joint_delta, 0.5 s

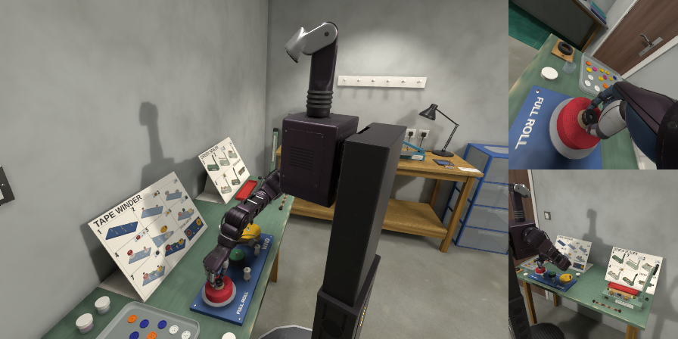R joints 37 -1 -96 98 27 -57 18, 218 233 75, -2 2 -100, 9 100 2, 10, tips 4 24 104, 17 54 105, 6 37 59, -8 34 52, -18 34 47. Torso joints 792. Base. Camera -209 622 686, 56 -74 -38, -80 -60 1

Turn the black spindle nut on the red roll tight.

R499500500500499499501509t507494500i497506499m500500500r500500500l500500500 B500500500
